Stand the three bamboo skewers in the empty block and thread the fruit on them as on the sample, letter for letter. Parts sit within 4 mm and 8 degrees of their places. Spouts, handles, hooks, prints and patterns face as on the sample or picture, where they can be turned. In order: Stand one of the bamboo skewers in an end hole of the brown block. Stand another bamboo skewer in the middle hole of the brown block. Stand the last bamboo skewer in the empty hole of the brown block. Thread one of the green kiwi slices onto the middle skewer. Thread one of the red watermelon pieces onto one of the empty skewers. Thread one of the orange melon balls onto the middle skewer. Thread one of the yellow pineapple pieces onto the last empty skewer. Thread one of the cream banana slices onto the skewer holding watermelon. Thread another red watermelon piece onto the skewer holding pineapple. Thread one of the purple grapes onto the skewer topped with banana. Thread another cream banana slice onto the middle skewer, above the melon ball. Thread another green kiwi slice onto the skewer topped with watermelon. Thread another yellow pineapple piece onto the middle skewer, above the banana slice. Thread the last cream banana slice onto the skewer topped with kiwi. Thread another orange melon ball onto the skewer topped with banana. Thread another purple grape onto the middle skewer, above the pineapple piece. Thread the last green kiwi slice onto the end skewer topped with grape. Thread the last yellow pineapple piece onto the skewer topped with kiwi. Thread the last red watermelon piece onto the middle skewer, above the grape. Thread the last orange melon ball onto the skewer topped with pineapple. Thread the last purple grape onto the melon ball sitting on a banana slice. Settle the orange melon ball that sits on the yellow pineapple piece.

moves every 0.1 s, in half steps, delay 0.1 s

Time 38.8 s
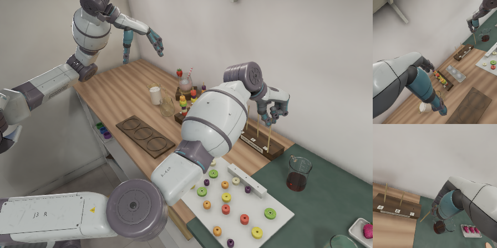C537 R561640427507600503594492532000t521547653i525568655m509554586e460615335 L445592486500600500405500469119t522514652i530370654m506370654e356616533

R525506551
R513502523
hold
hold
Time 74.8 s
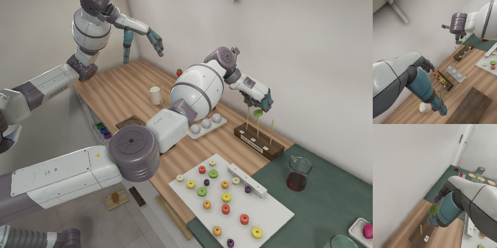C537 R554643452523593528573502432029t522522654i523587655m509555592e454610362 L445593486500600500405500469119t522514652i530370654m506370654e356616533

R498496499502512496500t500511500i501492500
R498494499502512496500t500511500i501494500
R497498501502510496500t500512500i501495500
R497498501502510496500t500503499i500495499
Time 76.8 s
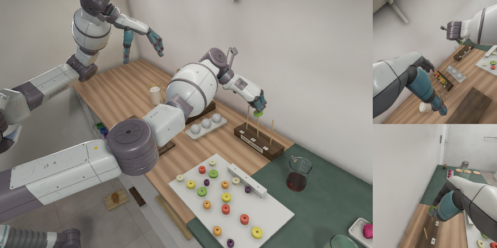C537 R553644451539589525555499416002t521542654i524574655m509554593e452607365 L445593486500600500405500469119t521514652i530370654m506370654e356616533

R500510500
R500512500
R500520500
R500524500
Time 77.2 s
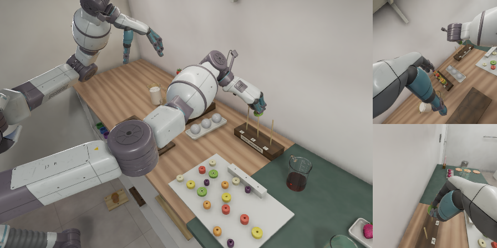C537 R553646451539589525554499416002t521542654i524574655m509554593e452608366 L445593486500600500405500469119t521514652i530370654m506370654e356616533

R500520500
R500514500
hold
Ri499501501
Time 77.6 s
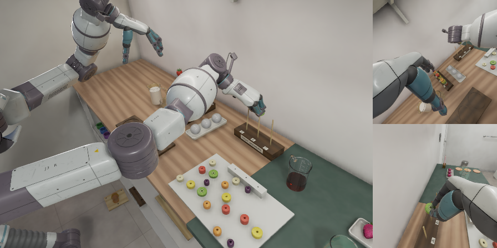C537 R553648451540588525554499416002t522542654i524574654m509554593e453610365 L444592485500600500405500469119t522514652i530370654m506370654e356616533

hold
R504516502
R505532503t499500499
R506552501
R508576502
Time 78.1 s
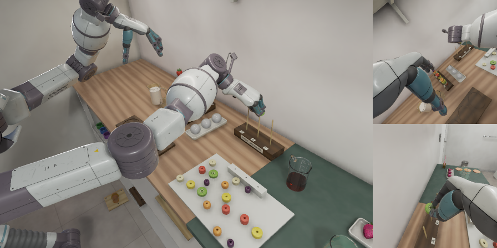C537 R553648451540588525554499416002t522541654i524573655m509554593e453610365 L444592485500600500405500469119t521514652i530370654m506370654e356616533

R512596502
R513570505t500502500
R503534499
R495510497i500499499
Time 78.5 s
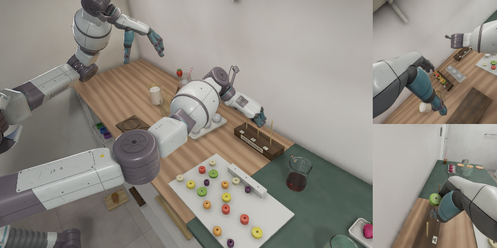C537 R555663451539589525554499416003t521541653i524575656m509554593e452617366 L446593486500600500405500469119t521514652i530370654m506370654e356616533

R496500498
hold
hold
hold
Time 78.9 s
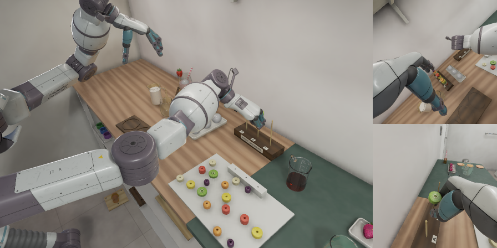C537 R554664451539588525554499416002t521542653i524574655m509554593e452618366 L444592485500600500405500469119t521514652i530370654m506370654e356616533

hold
R499512497
R501528498
R505550498
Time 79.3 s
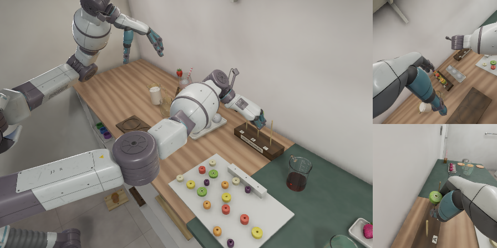C537 R554665451539588525554500416002t521542653i524574655m509554593e452618366 L444592486500600500405500469119t521514652i530370654m506370654e356616533

R506556501
R504554500
R503542499
R501530498
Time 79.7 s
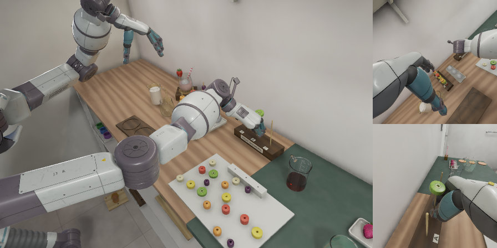C537 R555675451539589525554499416002t521542653i524574655m509554593e451623367 L445593486500600500405500469119t521514652i530370654m506370654e356616533

R501522498
R500512500
R501510498
Rt500499500
